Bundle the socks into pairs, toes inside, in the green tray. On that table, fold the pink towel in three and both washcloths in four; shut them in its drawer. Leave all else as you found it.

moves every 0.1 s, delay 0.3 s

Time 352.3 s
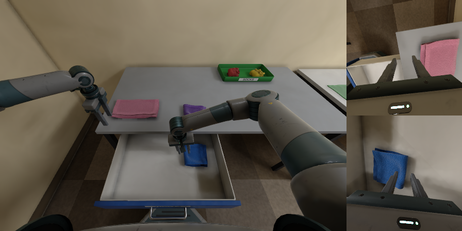C549 R516680334518598500402518501045e584583335 L409637362500600500501500600056e353558299 E500549

R500474497500500501500
hold
R501495499
hold
hold
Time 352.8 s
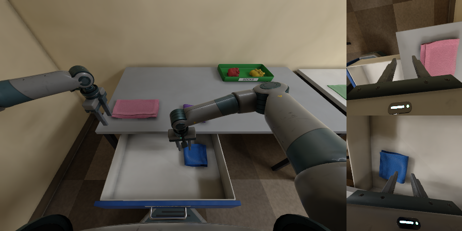C549 R516668333516599500401516501045e587576336 L409637362500600500501500600056e353558299 E500549

hold
R501483501
R502467504
R502455508
R503454510
R502458513
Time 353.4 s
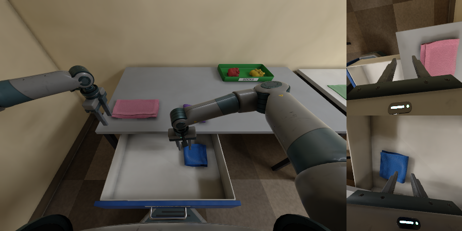C549 R516665334516599500401516501045e587573336 L409637362500600500501500600056e353558299 E500549

R502463515
R502472517
R503480519
R504488522
R503494524
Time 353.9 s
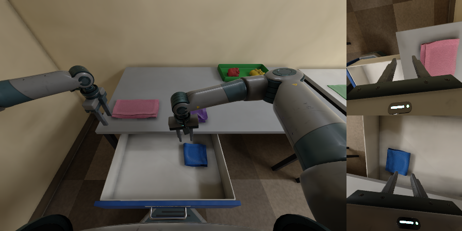C549 R516647339515599500401515501045e589562337 L409637362500600500501500600056e353558299 E500549

R503498528
R503499531e494495502
R504499536e494495502
R504498539e493498502
R504498543e489501503
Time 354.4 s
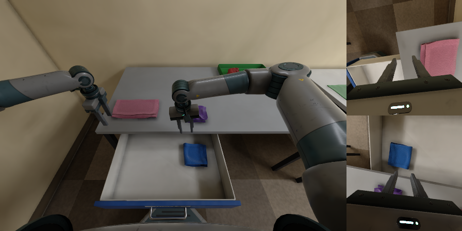C549 R517643349515599499401515501045e589559337 L409637362500600500501500600056e352558299 E500549

R504499546501500499500
R504500550
R504499553
R505499556
R505499555
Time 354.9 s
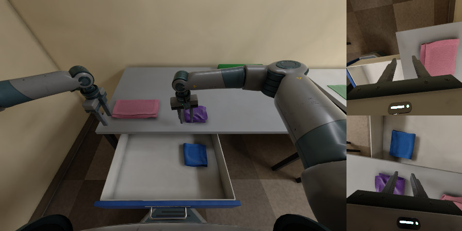C549 R519643367516599499401516501045e585558339 L409637361500600500501500600056e352558299 E500549

R505499539
R503499520
hold
hold
hold
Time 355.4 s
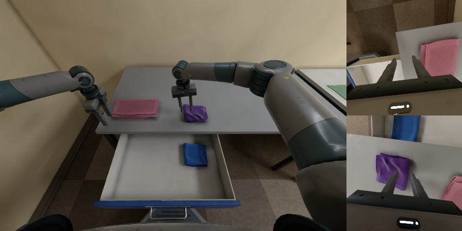C549 R521643388517599499401517501045e578559340 L409637361500600500501500600056e353558299 E500549

R501499500500500500500
hold
hold
hold
R500508498
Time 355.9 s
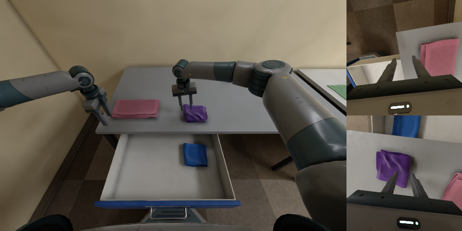C549 R521643389517599500401517501045e578559340 L409637361500600500501500600056e352558299 E500549

R499516498
R499522498
R500522498
R500519498
R500515499
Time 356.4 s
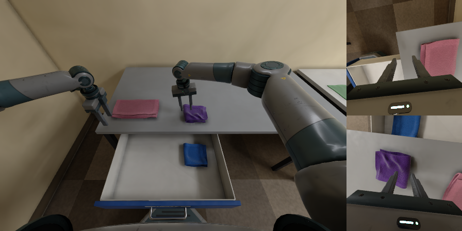C549 R520647389517599500401517501045e577562340 L409637361500600500501500600056e352558299 E500549

R501511499
R501509499
R501506499
R501505499
hold
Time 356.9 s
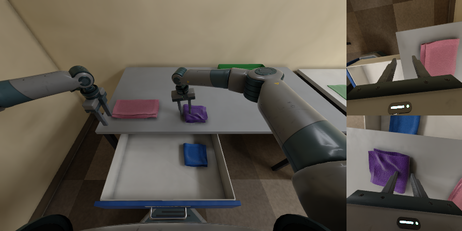C549 R520654389517599500401517501045e576566340 L409637361500600500501500600056e353558299 E500549

hold
hold
R502501499500500499495
R503501499500500498490
R504501499500500498500
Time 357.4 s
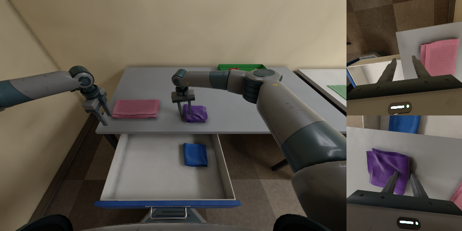C549 R520655389517599500401517501045e575566340 L409637362500600500501500600056e353558299 E500549

R504502499500500498493
R505501499500500497500
R505502499500500496496
R506501499500500495500
R506502499500500495493
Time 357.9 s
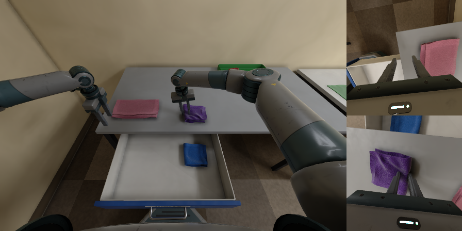C549 R521655389521598500402521501028e574566340 L409637362500600500501500600056e353558299 E500549

R506501498500500494500
R505502498500500494500
hold
hold
R503501499500500499500
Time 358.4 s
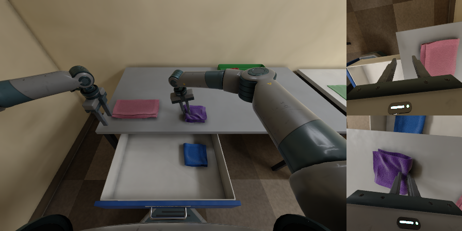C549 R523655389528596500404528501019e570565341 L409637362500600500501500600056e353558299 E500549

R503501499500500500490
R502501499500500500490
R501502498500500500494
R501502498500500500494
R501503498500500500495
